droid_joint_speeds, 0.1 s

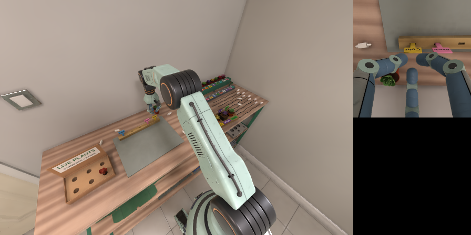R joints 3 44 62 0 67 -65, 624 -30 981, 0 -1 -100, 47 88 -1, 16, tips 0 -16 147, 13 8 147, -14 8 146. Torso joints 283. Base. Head -33 46. Camera 39 166 1534, 58 -38 -72, -55 -84 0

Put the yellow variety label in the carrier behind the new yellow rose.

[-0.02, 0.00, 0.01, -0.01, -0.01, 0.02, 0.89, 0.000, 0.000, 0.000, 0.000, 0.000, 0.000, 0.000, 0.000, 0.000, 0.000, 0.000, 0.000, 0.00, 0.00, 0.00]
